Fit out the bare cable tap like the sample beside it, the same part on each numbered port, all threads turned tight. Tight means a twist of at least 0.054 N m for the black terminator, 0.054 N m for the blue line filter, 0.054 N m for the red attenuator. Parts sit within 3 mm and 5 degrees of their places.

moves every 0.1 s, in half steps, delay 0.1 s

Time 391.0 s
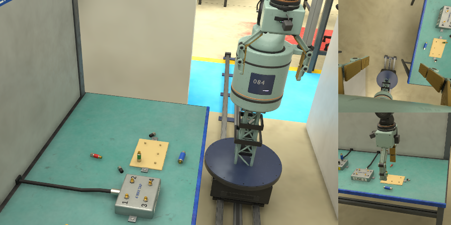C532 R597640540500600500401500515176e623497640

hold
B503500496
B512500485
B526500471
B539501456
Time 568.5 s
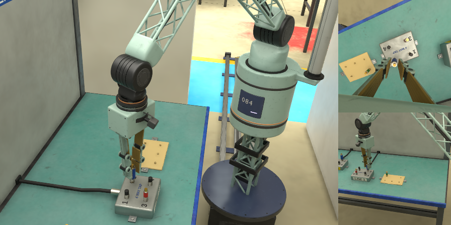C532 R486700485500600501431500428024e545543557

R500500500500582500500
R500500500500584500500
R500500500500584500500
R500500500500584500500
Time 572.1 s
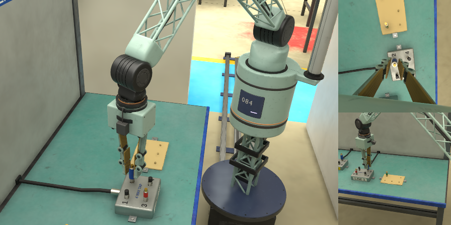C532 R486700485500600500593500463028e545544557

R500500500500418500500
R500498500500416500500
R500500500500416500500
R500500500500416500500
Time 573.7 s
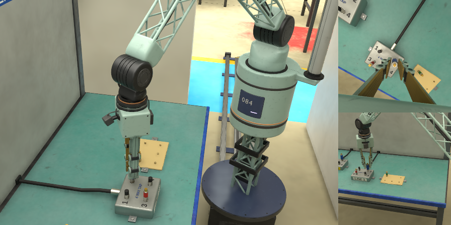C532 R486700485500600500463500593028e545543557

R500500500500416500500
R500500500500416500500
R500500500500416500500
R500500500502416501500
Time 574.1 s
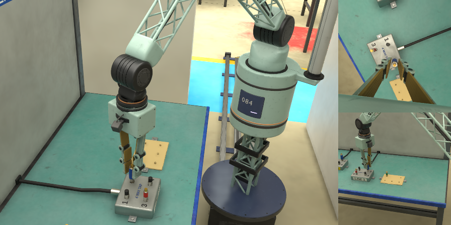C532 R486700485500600500413500549028e545543557

R500500500502416501500
R500500500500416500500
R500500500500416500500
R500500500500416500500
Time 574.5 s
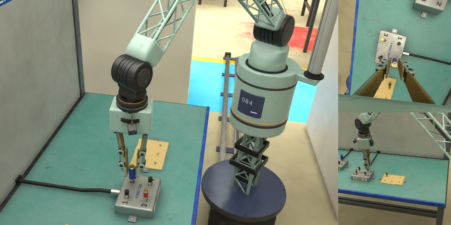C532 R485700485500600500401500490028e545544557

R500500500500416500500
R500500500500416500500
R500500500500416500500
R500498500500416500500
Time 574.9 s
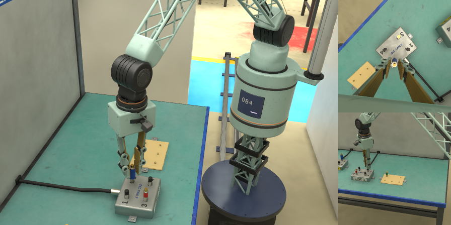C532 R486700485500600500424500435028e545543557

R500500500500416500500
R500500500500416500500
R500500500500416500500
R500500500500416500500
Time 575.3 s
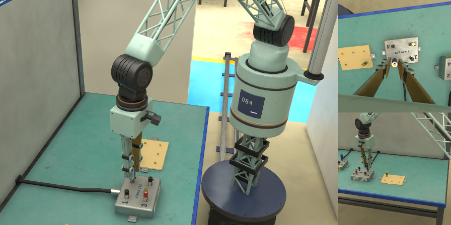C532 R486700485500600500475500403028e545543557

R500500500500416500500
R500500500500416500500
R500500500500416500500
R500500500500420500500
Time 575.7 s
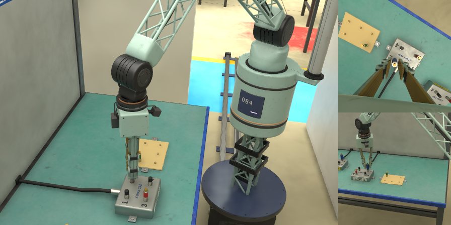C532 R486700485500600500535500406028e545543557

R500500500500444500500
R500500500500476500500
hold
hold
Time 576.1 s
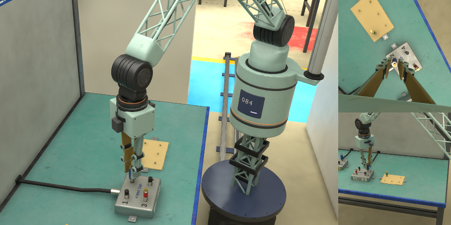C532 R486700485500600500564500423028e545543557

R500500500500516500472
R500500500500534500500
R500500500500558500500
R500500500500574500500
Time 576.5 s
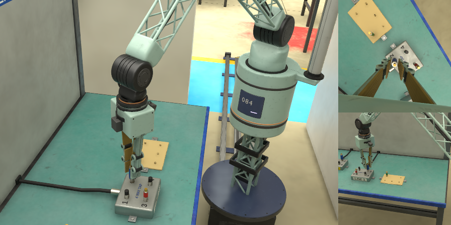C532 R486700485500600500551500414023e545543557

R500500500500582500500
R500500500500584500500
R500500500500584500500
R500500500500584500500
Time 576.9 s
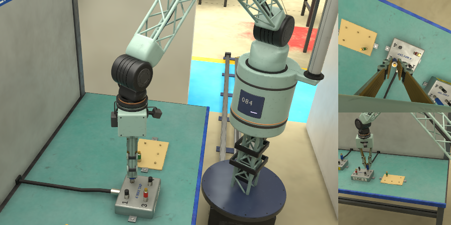C532 R486700485500600501494500400020e545544557

R500500500500584500500
R500500500500584500500
R500500500500584500500
R500500500500584500500
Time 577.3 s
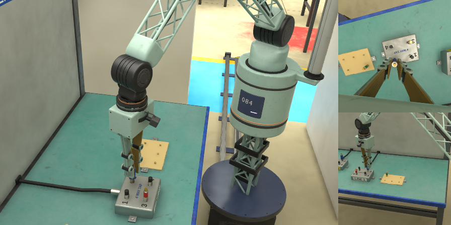C532 R486700485500600501444500417020e545544557

R500500500500584500500
R500500500500584500500
R500500500500584500500
R500500500500584500500
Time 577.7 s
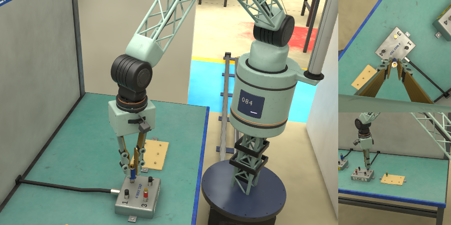C532 R486700485500600501404500471020e545544557

R500500500500584500500
R500500500500584500500
R500500500500584500500
R500500500500584500500
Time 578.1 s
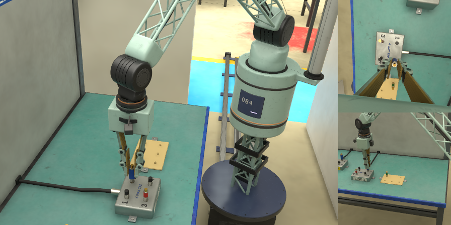C532 R486700485500600500405500531020e545544557

R500500500500584500500
R500500500500584500500
R500500500500584500500
R500500500500584500500
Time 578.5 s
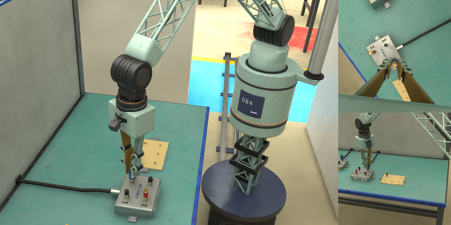C532 R486700485500600500440500580020e545544557

R500500500500584500500
R500500500500584500500
R500500500500584500500
R500500500500584500500
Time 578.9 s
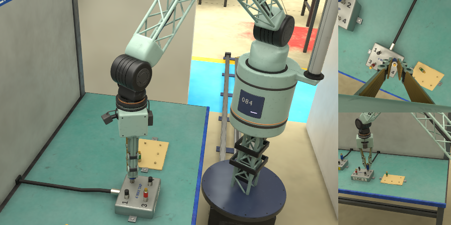C532 R486700485500600500489500599020e545544557

R500500500500584500500
R500500500500584500500
R500500500500584500500
R500500500500584500500
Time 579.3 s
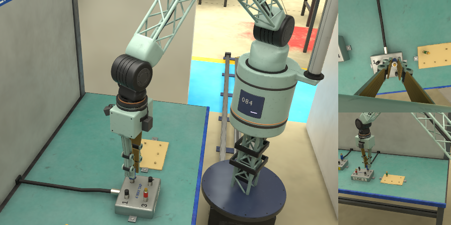C532 R486700485500600500554500584020e545543557

R500500500500584500500
R500500500500584500500
R500500500500584500500
R500500500500584500500
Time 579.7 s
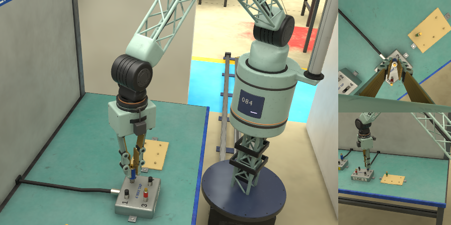C532 R486700485500600500593500537020e545543557

R500500500501584498500
R500500500500584500500
R500500500500584500500
R500500500500574500500
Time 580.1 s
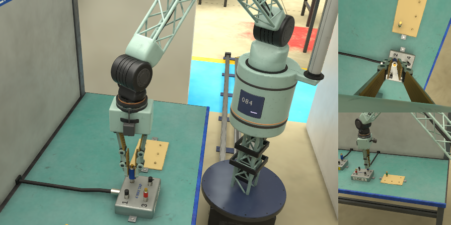C532 R486700485500600500598500478020e545544557

R500500500500544500500
R500500500500516500500
hold
hold
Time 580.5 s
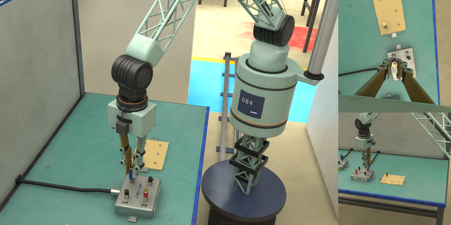C532 R486700485500600500588500452020e545544557

R500500500500484500510
R500500500500466500508
R500500500500442500500
R500500500500426500500
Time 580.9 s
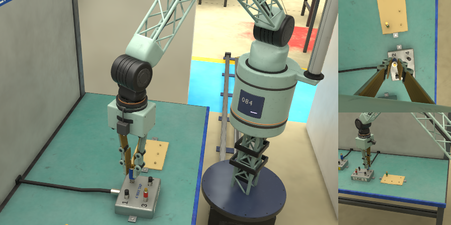C532 R486700485500600500594500466028e545544557

R500500500500416500500
R500500500500416500500
R500500500500416500500
R500500500500416500500
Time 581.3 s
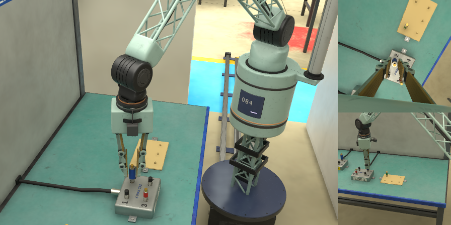C532 R486700485500600500597500525028e545544557

R500500500500416500500
R500500500500416500500
R500500500500416500500
R500500500500416500500
